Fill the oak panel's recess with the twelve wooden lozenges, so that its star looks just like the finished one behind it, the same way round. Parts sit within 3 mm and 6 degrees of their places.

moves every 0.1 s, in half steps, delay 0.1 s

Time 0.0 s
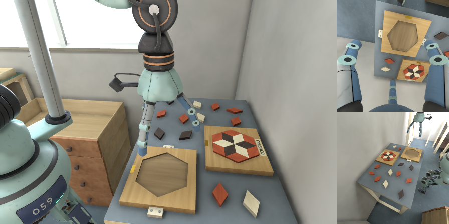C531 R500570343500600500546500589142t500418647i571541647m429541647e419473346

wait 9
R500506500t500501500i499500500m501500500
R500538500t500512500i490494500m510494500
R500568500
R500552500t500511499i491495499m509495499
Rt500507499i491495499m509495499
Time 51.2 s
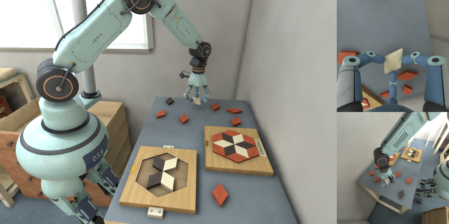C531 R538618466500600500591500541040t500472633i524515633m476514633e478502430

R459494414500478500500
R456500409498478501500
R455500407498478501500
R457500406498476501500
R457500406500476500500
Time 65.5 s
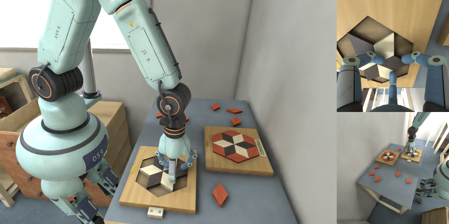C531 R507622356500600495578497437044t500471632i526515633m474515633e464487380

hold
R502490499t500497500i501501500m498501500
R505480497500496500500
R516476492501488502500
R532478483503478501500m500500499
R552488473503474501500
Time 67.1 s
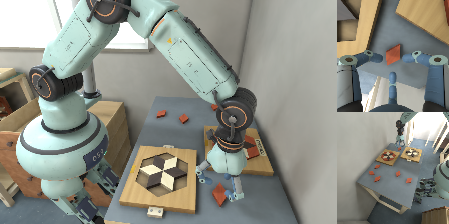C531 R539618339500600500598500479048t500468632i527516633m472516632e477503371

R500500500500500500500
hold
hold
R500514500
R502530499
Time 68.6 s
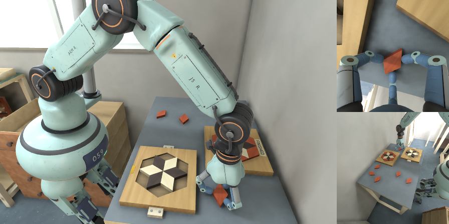C531 R540627339500600500598500480042t500471632i524514633m475514632e480508369

Rt500503499i498499498m502499499
Ri497498498m503498498
hold
Rt500503499
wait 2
R500490500
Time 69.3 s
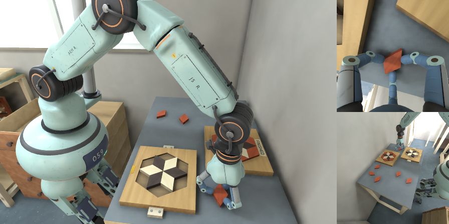C531 R540627339500600500598500480040t500472633i523514633m475514633e480508369

R500478500
R493466504500506500500
R482462509500512500500
R466462518500516500500
R450470526500516500500
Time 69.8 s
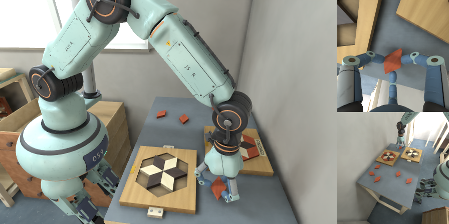C531 R537619340500600500596500474040t500472633i523514633m475514633e477503371

R434484534501516502500
R422494542501516502500
R417500546500516500500
R415500545500516500500
R415500545501516502500
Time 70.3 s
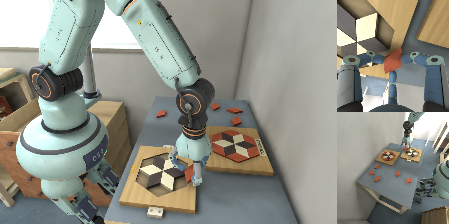C531 R517616351501600499591499459040t500472633i523514633m475514633e466490377

R415500545501516502500
R416500544501516502500
R418500543501516502500
R425502538501516502500
R434504534501516502500
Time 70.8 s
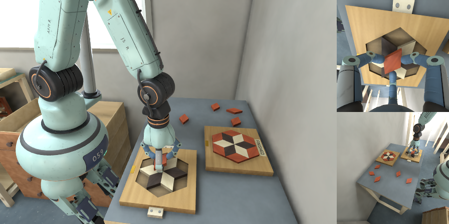C531 R496616362501600500585499447040t500472633i523514633m475514633e454480383

R450506526501514502500
R466508518500510500500
R484506508
R497500502501502502500
hold
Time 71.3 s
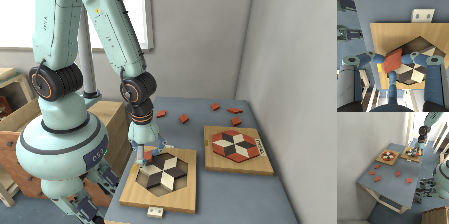C531 R484618368500600500579500438040t500472633i523514633m475514633e449477386

hold
R501506497499500503500
R501512497501502504500
R502514499
R502514499
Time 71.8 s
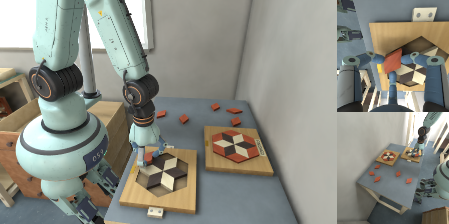C531 R484619368498600501578502437040t500472633i523514633m475514633e451478385

R503510498
R503506498
R503502498
hold
R502504499
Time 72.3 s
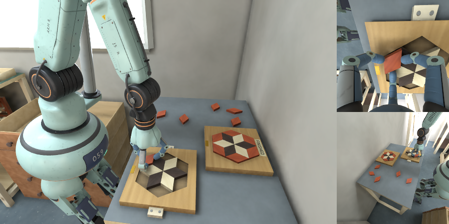C531 R485621367498600501578502437040t500472633i523514633m475514633e453480384

R500506500i498498499m501498499
R500504500t500501500i499499500m500499500
Rt500499500i501501500m499501500
Rt500497500i503501500m498501500
hold
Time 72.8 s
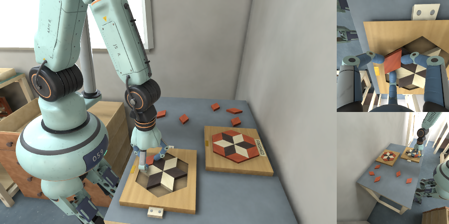C531 R485622367498600501578502437041t500471633i524514633m475515633e454480383

hold
hold
Rt500501500
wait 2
R501490502t500499500i502501500m499501500
R505480504
R518478512
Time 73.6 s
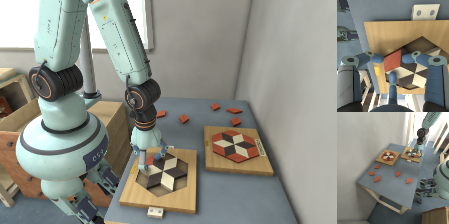C531 R485621367498600501578502437045t500469633i526515633m473516633e453480384

R532482522500498500500t500499499
R552488535500496500500
R568496544
R581500552500498500500
R588502559499496498500
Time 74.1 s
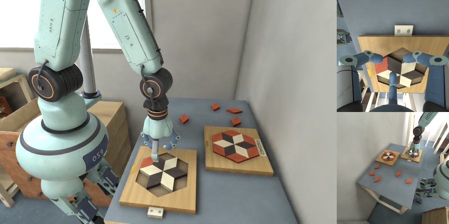C531 R496617375498600500579502438048t500468632i528516633m473516633e455480388

R589502561501496497500
R590500560
R592500561502498499500
R593500563502496499500
R590500560501496497500
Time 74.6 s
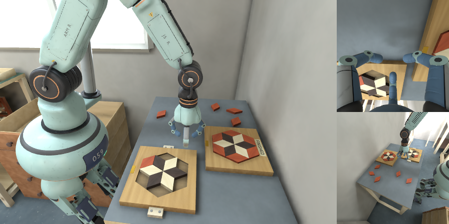C531 R521617391498600500580501441048t500468632i528516633m473516633e467487395

R590500560
R589500561501496497500
R589500561
R592500561502496499500
R592500561
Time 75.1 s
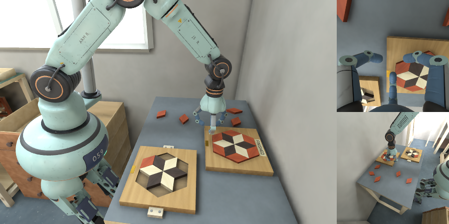C531 R546617408499600500582501443048t500468632i528516633m473516633e480498402

R592502561501498497500
R589502558501496497500
R582500554
R572500546499498498500
R553502537501498497500
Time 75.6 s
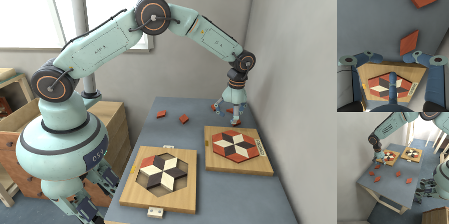C531 R570617424499600500584501446048t500468632i528516633m473516633e493517411

R536504524501498497500
R519502511
R508502504
hold
hold
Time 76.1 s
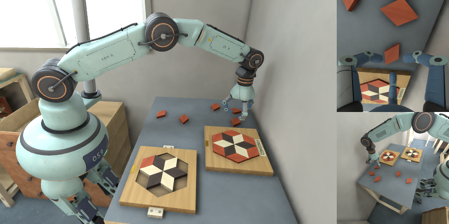C531 R579618430500600500585500447048t500468632i528516633m473516633e498528415

R498514501
R498528501
R498534501
R497532499
R497524499
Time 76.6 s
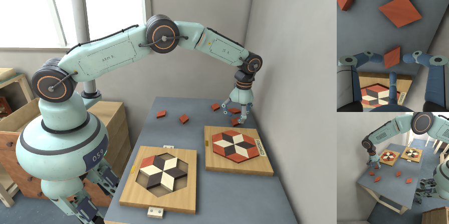C531 R578623431500600500585500447048t500468632i528516633m473516633e498530415

R500516500
R500508500
hold
hold
Rt500505500i496498499m504497500
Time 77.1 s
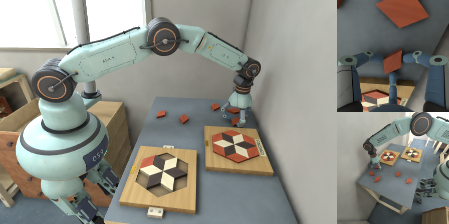C531 R578627431500600500585500447048t500468632i528516633m473516633e499531415

hold
Rm504497500
Rt500505500i496497500m505497500
Rt500501500i496497500m500500499
Rt500502499i498499499m502498498
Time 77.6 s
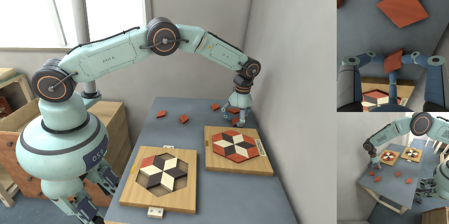C531 R578627431500600500585500447041t500472633i525515633m476514633e499531415

Rt500503498i497498498m503497497
Ri498498498
hold
Rm503497499
hold
R500500500
R500490500
R499478498
R494468492
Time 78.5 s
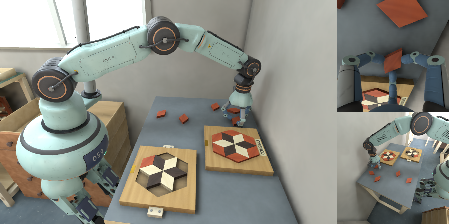C531 R578626431500600500585500447040t500472633i524515633m476514633e499531415

R486460483
R473462467500502500500
R462468451500504500500
R448480434
R437490420500502500500
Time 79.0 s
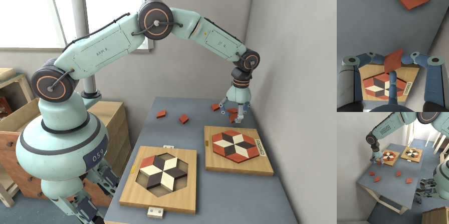C531 R571616422501600500584500445040t500472633i524515633m476514633e494518411

R432496413500504500500
R432498413
R433500415499502503500
R433500415499502503500
R433500415500504500500
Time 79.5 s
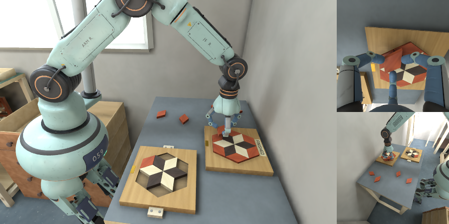C531 R553615398500600500582500443040t500472633i524515633m476514633e483502399

R433500415
R433498415499502503500
R435498414499504503500
R433500415
R433500415498502501500
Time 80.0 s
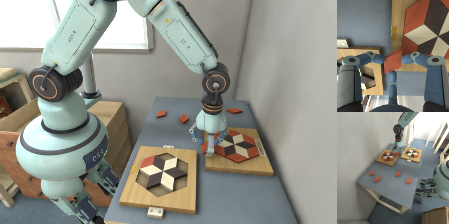C531 R534615374500600501581500441040t500472633i524515633m476514633e473493388

R434500416498502501500
R434502416498502501500
R442502424498504501500
R448504434
R462506451500502500500
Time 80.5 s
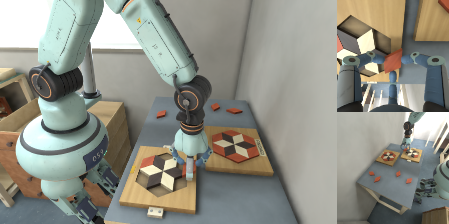C531 R517616352500600500579500439040t500472633i524515633m476514633e465488379

R475506466500502500500
R486504483
hold
R501500502498500501500
hold
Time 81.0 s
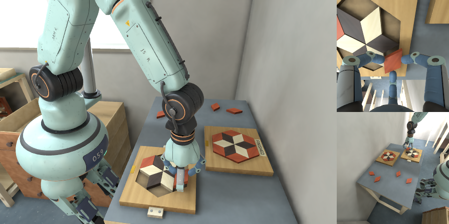C531 R512617346500600500579500438040t500472633i524515633m476514633e463488375

hold
R500508500498500501500
R498516501498498504500
R498518501
R498516501
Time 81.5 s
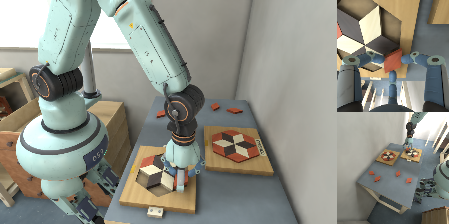C531 R512619346498600499579500439040t500472633i524515633m476514633e464489375

R497512502
R495506503
hold
R498500501
R500504500
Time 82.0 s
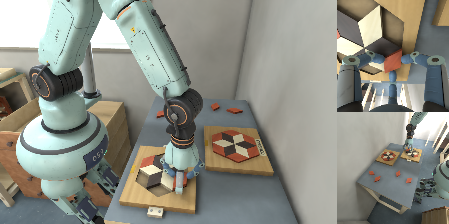C531 R511621346498600499579500439040t500472633i524515633m476514633e465490375

R500508500t500503499i499498499m502498499
R500506500t500501500i500499500m501499500
Rt500499500i501501500m499501500
Rt500497500i502501500m498501500
hold
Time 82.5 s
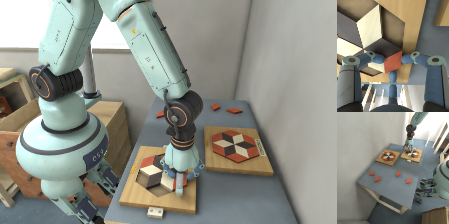C531 R511622346498600499579500439041t500472633i525515633m476515633e466491374

Rm498501500
hold
hold
R499490503t500499500i502501500m498501500
R500480507500498500500
R501476519500494500500
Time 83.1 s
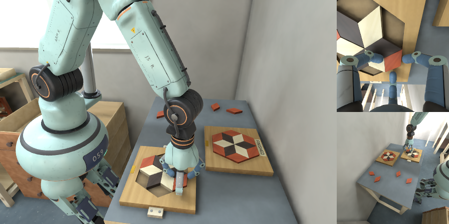C531 R511621347498600499579500439047t500469633i527516633m473516633e466490375

R504478535500490500500
R506488556500486500500
R508496574500486500500
R510500587502486499500
R511500596502488499500
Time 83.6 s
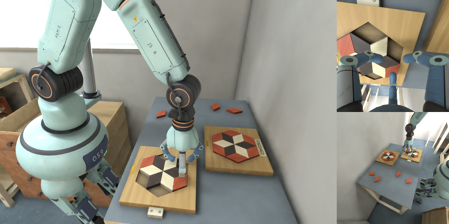C531 R513617361499600498585500448049t500468633i528517633m472517633e463486381

R509500600503488501500
R512500600503486501500
R511500599502486499500
R511500599502488499500
R512500600502488499500
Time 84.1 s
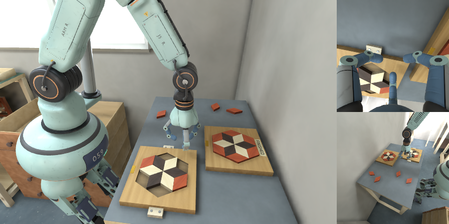C531 R516617389499600499591500459049t500468633i528517633m472517633e464485393

R511500599502486499500
R511500599503486501500
R511500599503488501500
R511500599502488499500
R511500596502486499500
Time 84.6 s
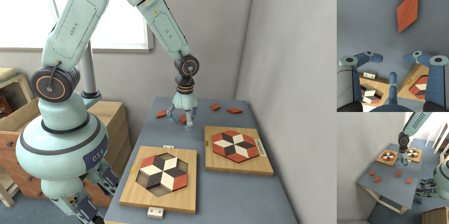C531 R519617416500600499596500470049t500468633i528517633m472517633e466486404

R510500587502486499500
R508502577502488499500
R506504559503488501500
R504504538503490501500
R503504519
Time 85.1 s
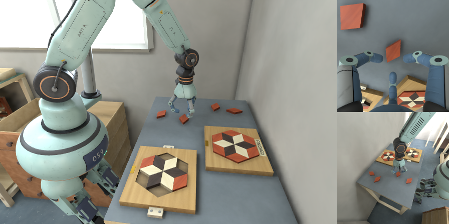C531 R521618437500600500598500482049t500468633i528517633m472517633e469488414

hold
R500500500500500500500
hold
hold
R497514499
R497528499
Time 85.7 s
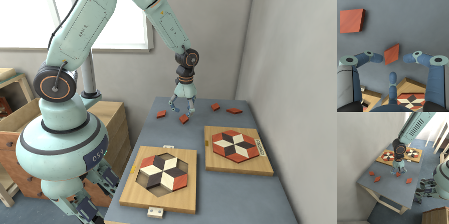C531 R521618439500600500599500483049t500468633i528517633m472517633e469489415

R497534499
R499532498
R499524498
R500516500
hold
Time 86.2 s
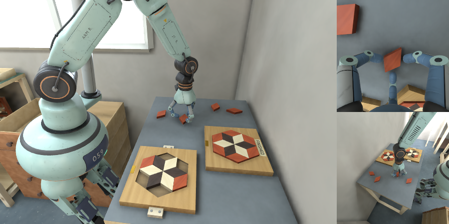C531 R520626438500600500599500484049t500468633i528517633m472517633e473493417

hold
Rt500504500i496497500m504497500
hold
hold
Rt500506500i495497500m505497500
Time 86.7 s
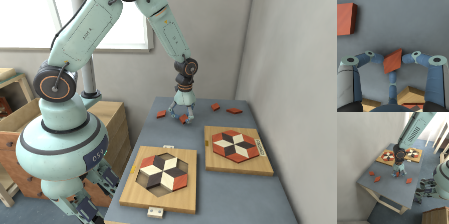C531 R520627438500600500599500483043t500471633i526515633m474515633e474493417

Rt500504500i495497500m501499500
Rt500503499i497499499m503498498
Rt500504498i497498497m504497497
Ri497497497
hold
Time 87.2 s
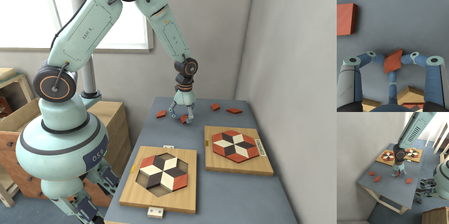C531 R520626438500600500599500483040t500472634i524515634m475515634e474493417

hold
R500490500
R499478498
R494468492500494500500
R491462479500488500500
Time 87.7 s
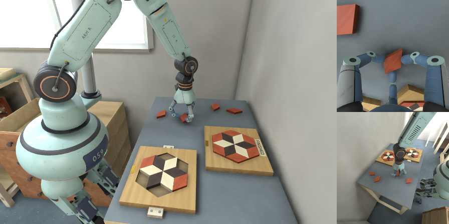C531 R520624438500600500599500483040t500472634i524515633m476515633e472492416

R483464461500486500500
R474470443500486500500
R465482422500484500500
R459494407498484501500
R455500400498486501500
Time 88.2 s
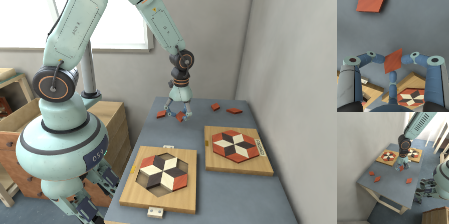C531 R515616425501600501600499496040t500472634i524515633m476515633e464484409

R455502400500486500500
R455500400500486500500
R456500402498486501500
R455500400498486501500
R457500399498486501500
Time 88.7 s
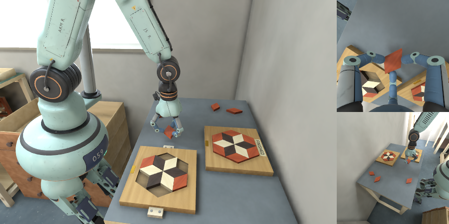C531 R502616398501600501599499510040t500472634i524515633m476515633e456479397

R458500401498484501500
R458500401498484501500
R457500399498486501500
R456500402498486501500
R460502411498486501500
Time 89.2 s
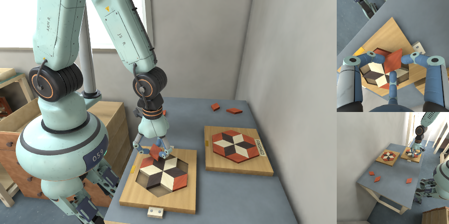C531 R490616370500600501597499524040t500472634i524515633m476515633e450478387

R468506423498486501500
R476508442498488501500
R483508461498490501500
R493504478497494499500t500504497i498496498m503497498
hold
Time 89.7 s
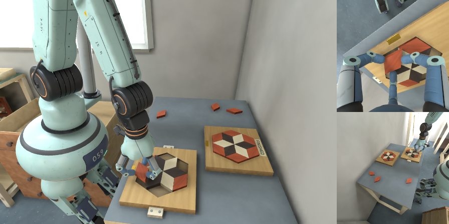C531 R482617352500600501593500536040t500472634i524515633m476515633e449479379

hold
hold
R500506500498500504500
R502512499494502506500
R502514499496502505500
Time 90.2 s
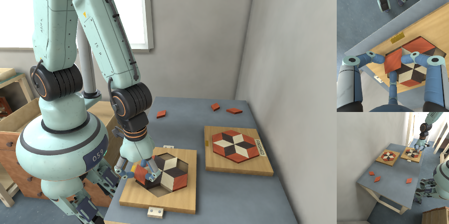C531 R482618351500600500593500537040t500472633i524514633m476515633e450479378

R502514499
R503510501498500501500
R504506502
R504502502
hold
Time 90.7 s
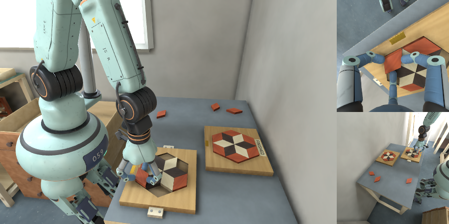C531 R482621351497600497593504536040t500472633i524514633m476515633e453481377

R500504500
R500506500t500503499i498498499m501498499
Rt500501500i499499500m501499500
Rt500499500i501501500m499501500
Rt500497500i503501500m497502500
